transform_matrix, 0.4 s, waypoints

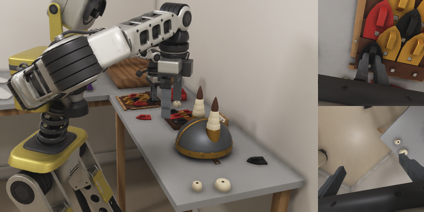R 378 -143 333, 0 0 -100, 0 100 0, 110. L 109 660 39, -1 0 -100, -56 83 0, 11. Base. Camera 553 -944 651, -23 90 -37, 97 26 2
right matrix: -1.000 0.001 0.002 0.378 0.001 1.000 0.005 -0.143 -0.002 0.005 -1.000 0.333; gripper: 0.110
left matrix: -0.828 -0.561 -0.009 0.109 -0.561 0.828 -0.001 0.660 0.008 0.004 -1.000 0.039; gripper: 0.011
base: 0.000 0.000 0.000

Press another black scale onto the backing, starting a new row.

right matrix: -1.000 0.001 0.001 0.379 0.001 1.000 0.001 -0.140 -0.001 0.001 -1.000 0.334
left matrix: -0.828 -0.561 -0.013 0.109 -0.560 0.828 -0.013 0.659 0.018 -0.004 -1.000 0.039; gripper: 0.036
